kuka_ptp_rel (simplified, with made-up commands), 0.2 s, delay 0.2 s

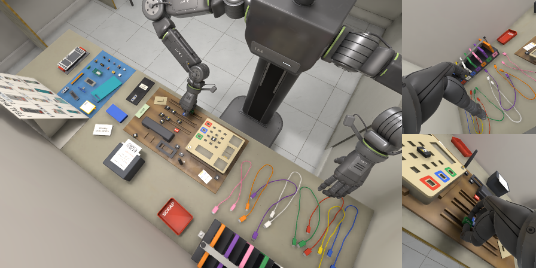R joints 69 66 -111 135 13 -66 93, 384 -213 851, 0 0 -100, 100 1 0, 5, tips 15 26 90, 15 50 92, 5 37 57, -8 34 51, -17 33 46. L joints 135 89 -115 131 79 -77 43, 423 332 1130, 0 0 -100, -100 0 0, 81, tips 13 10 103, 18 -89 104, 3 -90 105, -11 -90 102, -24 -88 86. Torso joints 753. Base. Camera 711 111 1738, -28 -23 -93, -58 81 -3

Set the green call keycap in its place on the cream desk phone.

R: PTP_REL {A1 3.08, A2 -8.56, A3 1.64, A4 -4.50, A5 5.63, A6 -2.75, A7 0.73}
R: GRIP(0.0)
R: SET_ring({ring_x -0.9, ring_y 0.8, ring_z -1.6})
R: SET_little({little_x -0.1, little_y 1.0, little_z -0.6})
L: PTP_REL {A1 0.11, A2 -0.11, A3 0.11, A4 -0.10, A5 0.19, A6 -0.14, A7 -0.03}
SET_torso({t1 -1.3})
